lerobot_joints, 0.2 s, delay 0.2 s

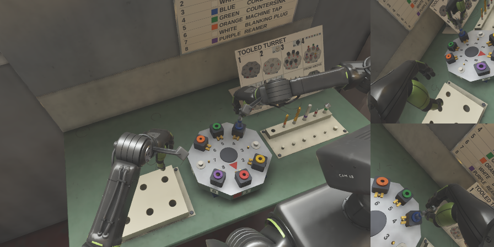R joints 100 26 -89 109 -120 78 -107, 497 -6 201, 8 2 -100, 97 25 8, 8, tips 16 34 125, 25 56 126, 7 57 125, -10 42 56, -22 42 52. L joints 121 85 -91 121 103 -77 9, 380 313 276, 0 0 -100, -86 51 0, 58, tips 15 -10 125, 24 -83 126, 6 -83 125, -10 -40 66, -21 -40 59. Torso joints 467. Base. Camera -42 339 929, 61 -15 -78, -34 -93 -10
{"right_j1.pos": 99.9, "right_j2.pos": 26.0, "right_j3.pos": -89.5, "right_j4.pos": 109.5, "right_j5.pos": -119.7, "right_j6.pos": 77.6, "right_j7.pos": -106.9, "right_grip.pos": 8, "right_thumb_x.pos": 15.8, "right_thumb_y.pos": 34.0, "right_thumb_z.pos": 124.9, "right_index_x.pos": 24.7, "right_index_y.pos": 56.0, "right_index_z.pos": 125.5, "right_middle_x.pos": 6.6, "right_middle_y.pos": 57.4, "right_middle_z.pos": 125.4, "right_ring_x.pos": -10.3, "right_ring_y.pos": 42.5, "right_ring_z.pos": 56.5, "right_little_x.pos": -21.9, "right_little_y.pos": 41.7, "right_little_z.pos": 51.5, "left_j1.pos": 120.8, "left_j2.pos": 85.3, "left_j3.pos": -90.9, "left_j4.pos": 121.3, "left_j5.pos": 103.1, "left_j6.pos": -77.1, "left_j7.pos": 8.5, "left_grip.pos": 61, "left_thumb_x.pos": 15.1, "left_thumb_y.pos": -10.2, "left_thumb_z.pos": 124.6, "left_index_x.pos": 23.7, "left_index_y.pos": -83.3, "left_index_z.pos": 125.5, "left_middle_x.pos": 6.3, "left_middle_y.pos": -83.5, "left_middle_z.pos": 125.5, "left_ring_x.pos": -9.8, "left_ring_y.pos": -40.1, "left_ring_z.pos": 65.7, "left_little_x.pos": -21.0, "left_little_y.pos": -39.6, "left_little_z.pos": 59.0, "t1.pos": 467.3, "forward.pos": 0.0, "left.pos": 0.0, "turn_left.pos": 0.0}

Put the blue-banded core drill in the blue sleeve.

{"right_j1.pos": 97.9, "right_j2.pos": 26.2, "right_j3.pos": -90.9, "right_j4.pos": 110.3, "right_j5.pos": -122.6, "right_j6.pos": 76.6, "right_j7.pos": -105.4, "right_grip.pos": 0, "right_thumb_x.pos": 16.9, "right_thumb_y.pos": 43.2, "right_thumb_z.pos": 122.5, "right_index_x.pos": 23.4, "right_index_y.pos": 51.7, "right_index_z.pos": 124.5, "right_middle_x.pos": 6.3, "right_middle_y.pos": 52.8, "right_middle_z.pos": 123.4, "right_ring_x.pos": -10.4, "right_ring_y.pos": 42.7, "right_ring_z.pos": 56.2, "right_little_x.pos": -21.4, "right_little_y.pos": 41.3, "right_little_z.pos": 51.8, "left_j1.pos": 120.8, "left_j2.pos": 85.3, "left_j3.pos": -90.9, "left_j4.pos": 121.3, "left_j5.pos": 103.1, "left_j6.pos": -77.1, "left_j7.pos": 8.5, "left_grip.pos": 61, "left_thumb_x.pos": 15.1, "left_thumb_y.pos": -10.4, "left_thumb_z.pos": 124.6, "left_index_x.pos": 23.7, "left_index_y.pos": -84.1, "left_index_z.pos": 125.5, "left_middle_x.pos": 6.3, "left_middle_y.pos": -84.3, "left_middle_z.pos": 125.5, "left_ring_x.pos": -9.9, "left_ring_y.pos": -40.1, "left_ring_z.pos": 65.5, "left_little_x.pos": -21.5, "left_little_y.pos": -39.5, "left_little_z.pos": 58.4, "t1.pos": 467.3, "forward.pos": 0.0, "left.pos": 0.0, "turn_left.pos": 0.0}
